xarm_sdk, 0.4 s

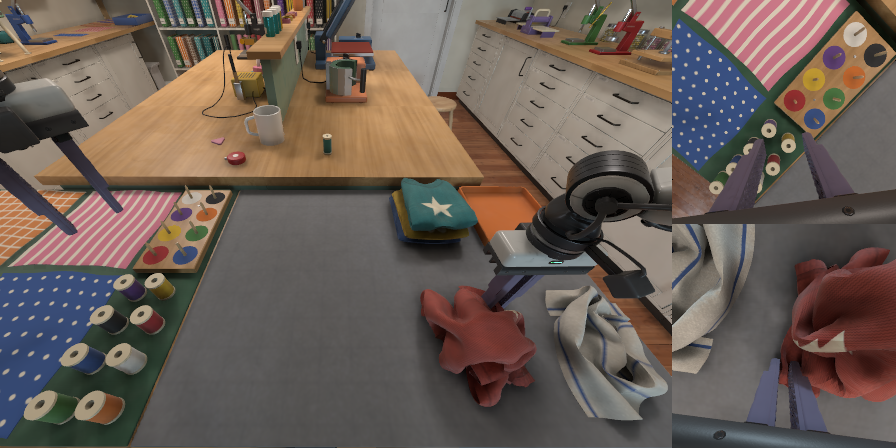R 369 -291 834, 1 0 -100, -1 100 0, 13. L 423 368 1000, 0 0 -100, 77 -64 0, 49. Base. Head 0 46. Camera 150 0 1257, 70 0 -72, 0 -100 0
right.set_servo_cartesian([369.4, -290.5, 834.2, 179.8, 0.3, -179.2])
right.set_gripper_position(84)
left.set_servo_cartesian([422.6, 368.1, 1000.5, 179.8, -0.2, 50.3])
left.set_gripper_position(327)
base.move(0.0, 0.0, 0.0)
head.move(-0.1, 45.7)

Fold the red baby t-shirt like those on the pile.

right.set_servo_cartesian([368.5, -284.0, 831.7, 180.3, 0.3, -179.2])
right.set_gripper_position(43)
left.set_servo_cartesian([423.1, 367.6, 1000.2, 179.9, -0.2, 50.3])
base.move(0.1, 0.0, 0.0)
head.move(-0.1, 45.8)
